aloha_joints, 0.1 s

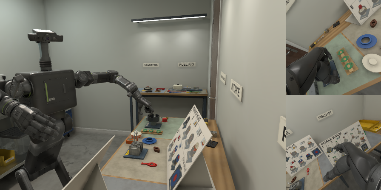R joints 12 97 -13 125 -118 28 -75, 459 -305 1180, 41 71 -57, 86 -50 0, 96, tips 15 -12 123, 21 106 124, 4 106 125, -13 107 122, -28 104 102. L joints 33 88 -47 116 52 -53 55, 410 440 992, 0 0 -100, -97 -24 0, 26, tips 16 -18 106, 16 -75 107, 6 -44 74, -10 -40 66, -21 -39 60. Torso joints 382. Base. Camera 1082 -720 1420, -50 84 -20, 86 51 -3
[0.579, 1.541, -0.815, 2.026, 0.916, -0.932, 0.955, 0.27, 0.016, -0.018, 0.106, 0.016, -0.075, 0.107, 0.006, -0.044, 0.074, -0.010, -0.040, 0.066, -0.021, -0.039, 0.060, 0.210, 1.689, -0.222, 2.188, -2.053, 0.485, -1.315, 1.00, 0.015, -0.012, 0.123, 0.021, 0.106, 0.124, 0.004, 0.106, 0.125, -0.013, 0.107, 0.122, -0.028, 0.104, 0.102, 0.382, 0.000, 0.000, 0.000]

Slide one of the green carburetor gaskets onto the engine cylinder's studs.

[0.505, 1.475, -0.869, 1.978, 0.766, -0.857, 1.038, 0.27, 0.016, -0.018, 0.106, 0.016, -0.075, 0.107, 0.006, -0.044, 0.074, -0.010, -0.040, 0.066, -0.021, -0.039, 0.059, 0.211, 1.690, -0.223, 2.188, -2.054, 0.484, -1.314, 1.00, 0.015, -0.012, 0.123, 0.021, 0.106, 0.124, 0.004, 0.106, 0.125, -0.013, 0.107, 0.122, -0.028, 0.104, 0.102, 0.382, 0.000, 0.000, 0.000]
